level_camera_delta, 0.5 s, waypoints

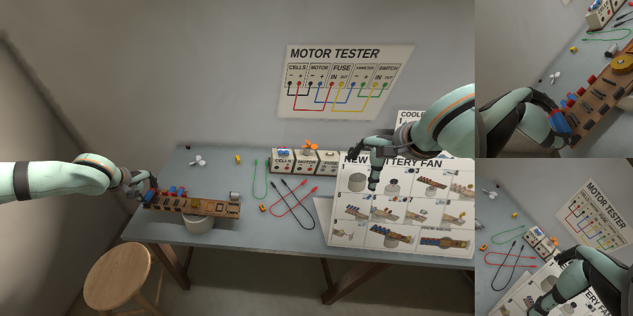R 286 279 290, 0 100 0, 7 0 100, 81, tips 13 -10 103, 18 89 104, 3 90 105. L -286 433 350, 0 100 -1, -15 -1 -99, 43, tips 12 -9 104, 18 -65 105, 4 -66 105. Base. Camera 1395, -1 64 77, 100 1 0

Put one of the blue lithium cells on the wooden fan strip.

R500500500500500500500t500500500i500500500m500500500 L500505501501498500485t501478496i499514497m500509498 B500500500
